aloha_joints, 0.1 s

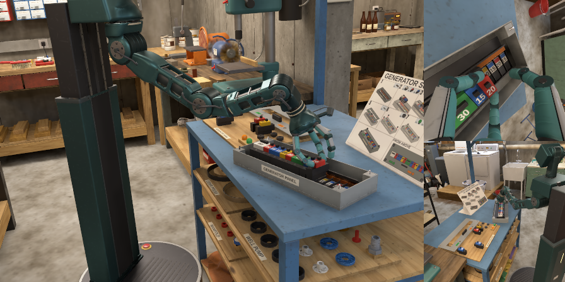R joints 6 53 58 24 -86 78, 747 -70 90, 49 -33 -81, -10 -94 32, 51, tips 0 -30 152, 35 20 153, -27 16 153. Torso joints 578. Base. Camera 888 -1246 576, -36 87 -34, 93 36 -6
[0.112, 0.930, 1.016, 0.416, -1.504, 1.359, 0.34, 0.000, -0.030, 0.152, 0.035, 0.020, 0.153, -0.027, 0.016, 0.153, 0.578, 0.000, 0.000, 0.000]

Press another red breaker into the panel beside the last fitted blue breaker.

[0.111, 0.921, 0.989, 0.418, -1.471, 1.344, 0.24, 0.000, -0.019, 0.148, 0.035, 0.020, 0.153, -0.011, 0.006, 0.147, 0.578, 0.000, 0.000, 0.000]
